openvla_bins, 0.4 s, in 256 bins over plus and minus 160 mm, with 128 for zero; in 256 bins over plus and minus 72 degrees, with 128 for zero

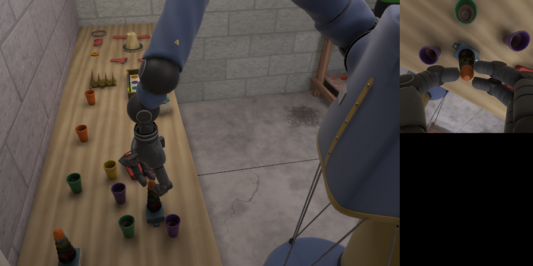R -135 151 926, -1 79 61, -68 -45 58, 20, tips 0 -22 159, 15 20 160, -15 20 160. Camera 1556, 1 -80 -60

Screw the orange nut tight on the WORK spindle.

128 128 128 129 71 84 23 128 132 129 128 124 128 128 124 128
